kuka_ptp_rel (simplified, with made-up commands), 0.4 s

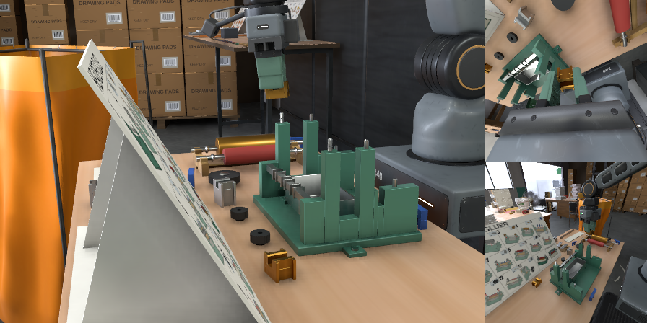R joints -1 2 117 3 65 25, 407 16 186, -7 4 -100, -42 -91 -1, 25. Torso joints 428. Base. Camera 675 927 297, -22 -94 -25, -97 23 -3

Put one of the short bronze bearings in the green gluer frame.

PTP_REL {A1 -10.31, A2 0.85, A3 -0.22, A4 -0.69, A5 0.10, A6 -10.57}
GRIP(12.7)
